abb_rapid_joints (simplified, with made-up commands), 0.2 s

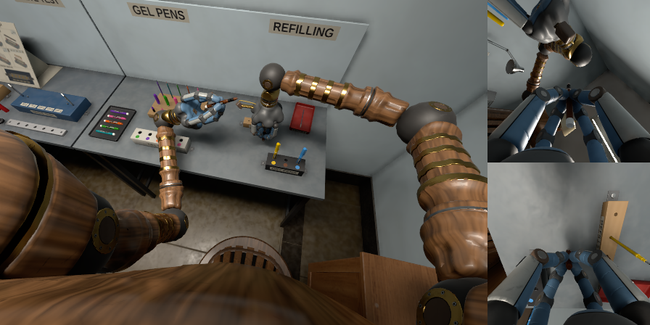R joints 20 74 -94 95 74 -87 121, 636 42 79, -1 0 -100, 71 -71 -1, 8, tips 0 -14 178, 14 0 179, 0 14 179, -14 0 178. L joints 22 9 2 96 125 -102 -154, 560 204 291, 0 -87 50, 100 0 -1, 6, tips 0 14 179, 13 0 179, 0 -12 179, -14 0 179. Torso joints 365. Camera 102 16 771, 47 10 -88, 22 -98 0
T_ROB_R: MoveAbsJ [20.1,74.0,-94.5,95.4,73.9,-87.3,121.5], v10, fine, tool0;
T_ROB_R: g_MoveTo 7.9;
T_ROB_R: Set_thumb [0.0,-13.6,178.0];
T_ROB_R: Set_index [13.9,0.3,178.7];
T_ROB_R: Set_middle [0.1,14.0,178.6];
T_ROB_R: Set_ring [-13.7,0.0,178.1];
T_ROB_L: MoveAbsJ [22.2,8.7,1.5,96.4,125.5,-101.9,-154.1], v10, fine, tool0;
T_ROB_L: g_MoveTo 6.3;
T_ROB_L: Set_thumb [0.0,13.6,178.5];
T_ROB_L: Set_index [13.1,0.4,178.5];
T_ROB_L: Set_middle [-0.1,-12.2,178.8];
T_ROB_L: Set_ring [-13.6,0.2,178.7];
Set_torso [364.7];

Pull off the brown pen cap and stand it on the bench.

T_ROB_R: MoveAbsJ [19.5,73.3,-95.8,94.5,72.6,-86.4,121.5], v100, fine, tool0;
T_ROB_R: g_MoveTo 0.0;
T_ROB_R: Set_thumb [0.0,-6.8,174.1];
T_ROB_R: Set_index [3.7,3.0,173.4];
T_ROB_R: Set_middle [0.8,1.0,171.4];
T_ROB_R: Set_ring [-3.2,-0.6,172.1];
T_ROB_L: MoveAbsJ [22.2,8.6,1.5,96.5,125.5,-101.9,-154.1], v10, fine, tool0;
T_ROB_L: g_MoveTo 0.0;
T_ROB_L: Set_thumb [0.0,5.7,174.0];
T_ROB_L: Set_index [2.8,1.9,172.8];
T_ROB_L: Set_middle [-0.8,-1.8,172.8];
T_ROB_L: Set_ring [-2.6,0.0,172.7];
